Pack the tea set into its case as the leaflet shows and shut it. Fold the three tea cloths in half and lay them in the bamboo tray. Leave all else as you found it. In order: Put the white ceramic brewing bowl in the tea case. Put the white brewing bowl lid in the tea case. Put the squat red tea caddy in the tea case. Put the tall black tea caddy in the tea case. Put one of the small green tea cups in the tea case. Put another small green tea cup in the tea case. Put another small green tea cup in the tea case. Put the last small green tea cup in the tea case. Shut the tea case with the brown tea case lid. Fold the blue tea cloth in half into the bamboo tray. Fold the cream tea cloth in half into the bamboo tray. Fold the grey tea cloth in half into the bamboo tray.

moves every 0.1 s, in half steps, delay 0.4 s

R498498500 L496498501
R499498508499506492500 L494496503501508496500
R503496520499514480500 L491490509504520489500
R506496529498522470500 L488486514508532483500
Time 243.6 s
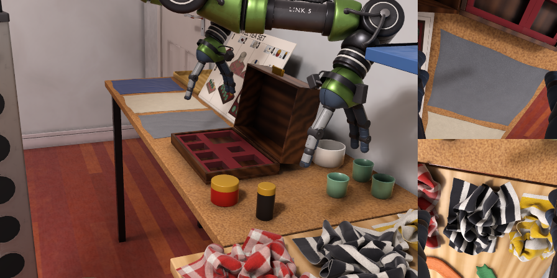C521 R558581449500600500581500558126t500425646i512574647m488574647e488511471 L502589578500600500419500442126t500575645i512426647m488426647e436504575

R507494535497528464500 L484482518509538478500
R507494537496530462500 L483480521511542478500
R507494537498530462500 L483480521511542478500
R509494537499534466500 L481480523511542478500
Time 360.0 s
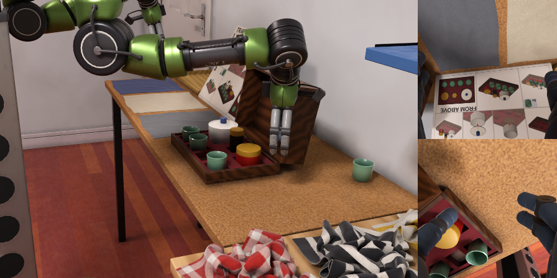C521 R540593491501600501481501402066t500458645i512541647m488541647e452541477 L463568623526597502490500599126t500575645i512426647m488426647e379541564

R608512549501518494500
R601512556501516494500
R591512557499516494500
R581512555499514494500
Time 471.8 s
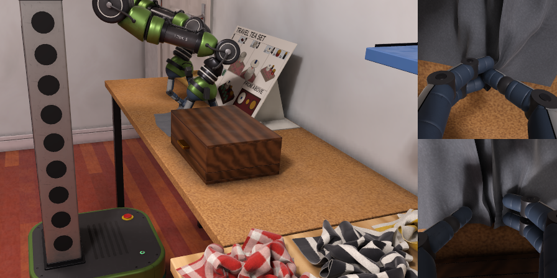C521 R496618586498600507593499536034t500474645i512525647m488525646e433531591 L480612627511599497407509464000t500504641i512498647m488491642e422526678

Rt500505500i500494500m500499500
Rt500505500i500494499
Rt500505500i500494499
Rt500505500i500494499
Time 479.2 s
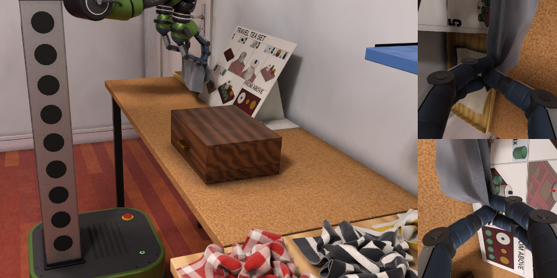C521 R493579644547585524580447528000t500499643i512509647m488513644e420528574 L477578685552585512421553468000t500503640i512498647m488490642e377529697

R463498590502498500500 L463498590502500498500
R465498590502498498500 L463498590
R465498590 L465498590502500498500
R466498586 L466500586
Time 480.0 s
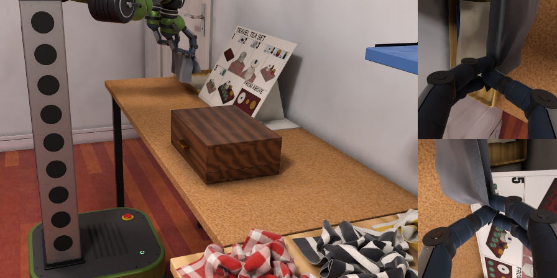C521 R482578671549583525579445528000t500499643i512509647m488513644e434531586 L467578712554583513422555468000t500503640i512498647m488490642e369526684

R483500537 L485498535
R489498524 L491498520502500500500
R494500511502500500500 Lm500507497
hold
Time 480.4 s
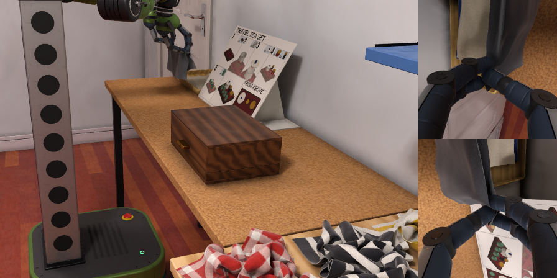C521 R477578685550583525578445528000t500499643i512509647m488513644e437531594 L462578726555583513423556468000t500503640i512498647m488490642e372526678

hold
hold
hold
hold
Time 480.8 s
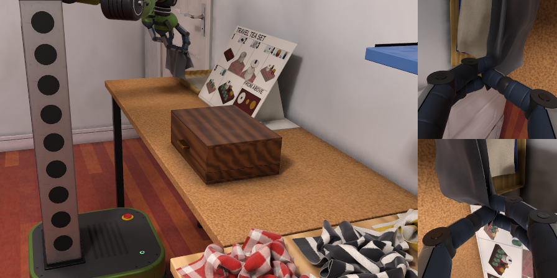C521 R475578690550583525578445528000t500499643i512509647m488513644e438530598 L460578731555583513423556468000t500503640i512498647m488490642e374526676

R500498498
R501498496 L499500496
hold
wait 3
R507500507 L507498507
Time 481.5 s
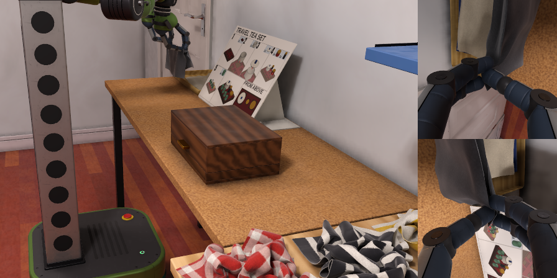C521 R475578690550583526578444527000t500499643i512509647m488513644e438530598 L460578731555583514423556469000t500503640i512498647m488490642e374526676

R516498516 L518496516
R530496528 L530496526
R541496534 L541496534
R552496541 L550496541
R559496544 L559496546
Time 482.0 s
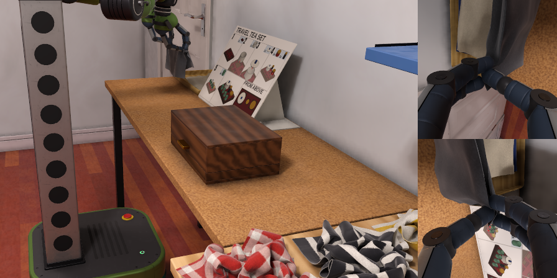C521 R476578690550583526578444527000t500499643i512509647m488513644e438530598 L460578731555583514423556469000t500503640i512498647m488490642e374526677

R565496545 L565496545
R569496541 L569496543
R572498536500500498500 L572496536
R574498534 L574496534502500498500
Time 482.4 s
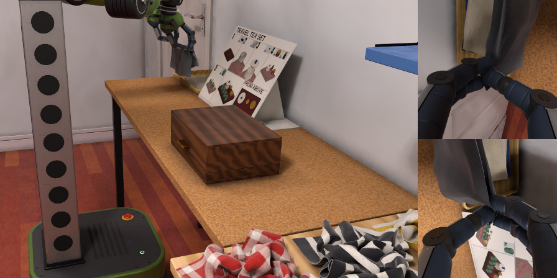C521 R481578695550583526578444527000t500499643i512509647m488513644e440530604 L466577736555583514423556469000t500503640i512498647m488490642e381528681

R573500532501500496500 L575498531501500496500
R575500531 L575498531
R575500529501500496500 L575500529501500496500
R575500527501500496500 L575500529
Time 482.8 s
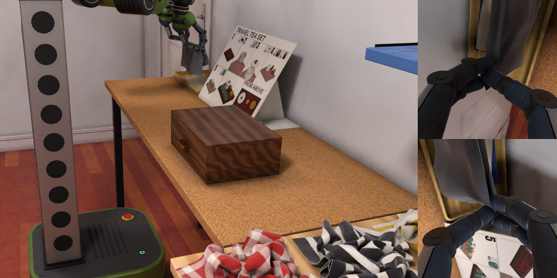C521 R492578703550583526578444527000t500499643i512509647m488513644e445527613 L477577743555583513423556469000t500503640i512498647m488490642e391530689

R572502526501500496500 L573502528501500496500
R570504524501500496500 L570504524
R562510521 L560510522501500496500
R551514517503500495500 L551514517
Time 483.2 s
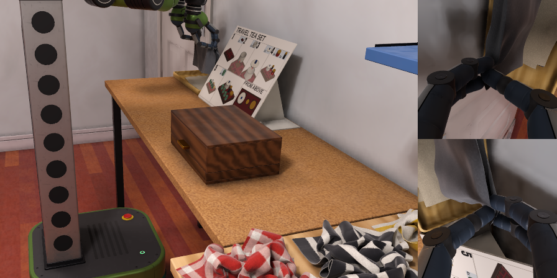C521 R504578708551582526577443527000t500499643i512509647m488513644e451524621 L489577748556582514424557469000t500503640i512498647m488490642e401531696

R540514512 L540514512
R529514508 L531514508502500498500
R519514505 L519514505
R510518501 L510518503
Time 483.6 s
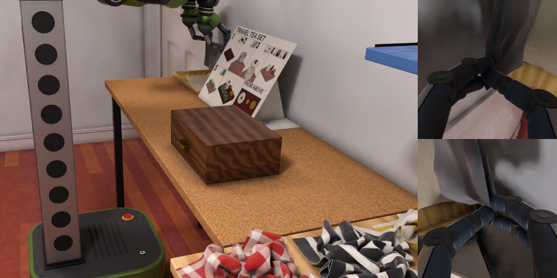C521 R516579713553581526576441527000t500499643i512509647m488513644e457521628 L500578753557581514425559469000t500503640i512498647m488490642e410530702

R504522499 L504520499
R502522498 L500524498
R497522496 L497522496
R495522495500500502500 L493522497500500502500
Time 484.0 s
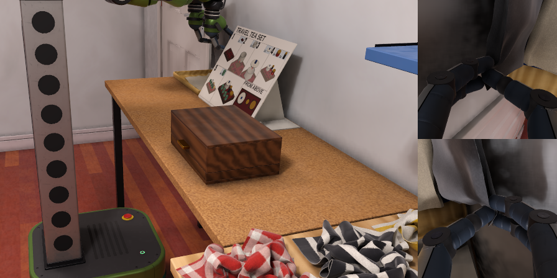C521 R522581715554580527575440526000t500499643i512509647m488513644e460518631 L506581755558580515426560470000t500503640i512498647m488490642e414529705

R489522494498500502500 L489520496
R487520494499500504500 L487518494500500502500
R483518492 L483518492499500504500
R480514491499500504500 L480516491
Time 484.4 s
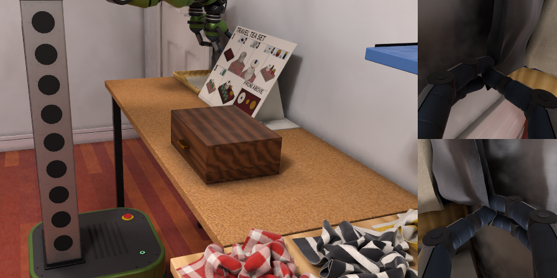C521 R522585715554580527575440526000t500499643i512509647m488513644e461518631 L507585756559580515426560470000t500503640i512498647m488490642e415528705

R480514491 L480514491499500504500
R480512491499500504500 L480514489
R480512491 L480512491499500504500
R478512491 L478512489
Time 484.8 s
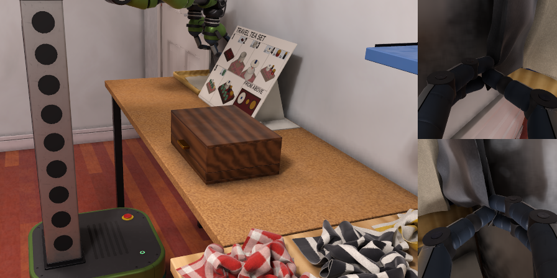C521 R521588715553581527576441527000t500499643i512509647m488513644e461518631 L505588755558580515425559470000t500503640i512498647m488490642e414529705

R478512489499500504500 L478510491499500504500
R476510489 L476510489
R476508489 L478508489499500504500
R476508489498500502500 L478508489
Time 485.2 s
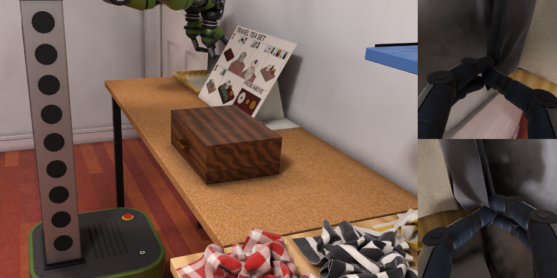C521 R518591714551582526578443527000t500499643i512509647m488513644e460518631 L502591754556582514424557469000t500503640i512498647m488490642e412529704

L485504492
R491502493500500502500
L495498497
hold
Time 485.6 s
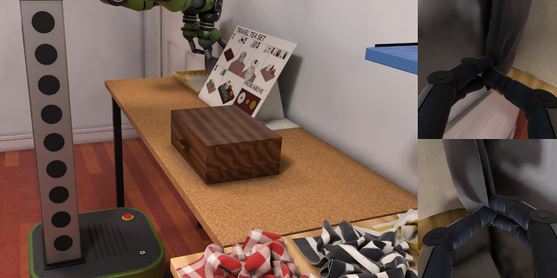C521 R514593712550583525579445528000t500499643i512509647m488513644e458519629 L499593753554583513423555469000t500503640i512498647m488490642e410529703

hold
hold
hold
hold
